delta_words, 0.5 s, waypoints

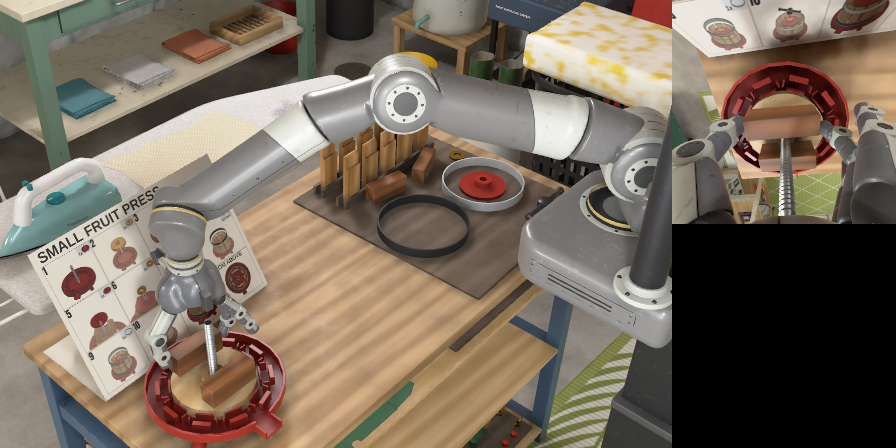R -248 1141 1155, 0 100 1, 77 0 63, 96, tips 0 -63 176, 30 99 175, 0 56 178, -30 99 175. Base. Camera 1266, 0 61 79, 100 0 0

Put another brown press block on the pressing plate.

R right 4 down 17 near 3 tipaway 1 ccw 1 tipleft 1 close 15t500511500i500500500m500483499r500500500 B500500500
